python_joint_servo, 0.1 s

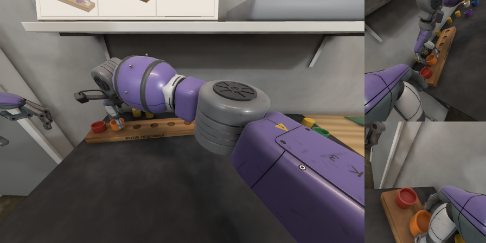R joints 133 -18 -87 45 -104 60 -152, 612 254 57, 0 0 -100, 77 64 0, 42, tips 15 16 124, 24 74 126, 6 73 125, -10 42 56. L joints 106 89 -47 96 109 -78 -26, 477 425 122, -1 0 -100, -81 58 1, 67, tips 15 -6 125, 24 -87 125, 6 -88 125, -10 -40 66. Torso joints 236. Base. Head 0 35. Camera 224 0 334, 82 0 -57, 0 -100 0
right.servo_j([2.316, -0.314, -1.525, 0.791, -1.809, 1.054, -2.661])
right.gripper.move(0.042)
right.move_thumb(0.015, 0.016, 0.124)
right.move_index(0.024, 0.074, 0.126)
right.move_middle(0.006, 0.073, 0.125)
right.move_ring(-0.010, 0.042, 0.056)
left.servo_j([1.848, 1.555, -0.819, 1.684, 1.901, -1.366, -0.459])
left.gripper.move(0.067)
left.move_thumb(0.015, -0.006, 0.125)
left.move_index(0.024, -0.087, 0.125)
left.move_middle(0.006, -0.088, 0.125)
left.move_ring(-0.010, -0.040, 0.066)
torso.move(0.236)
base.move(0.000, 0.000, 0.000)
head.move(0.001, 0.612)

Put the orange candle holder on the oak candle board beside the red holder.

right.servo_j([2.310, -0.313, -1.529, 0.795, -1.813, 1.049, -2.657])
right.gripper.move(0.027)
right.move_thumb(0.017, 0.039, 0.119)
right.move_index(0.023, 0.062, 0.123)
right.move_middle(0.006, 0.062, 0.122)
left.move_index(0.024, -0.088, 0.125)
left.move_middle(0.006, -0.087, 0.125)
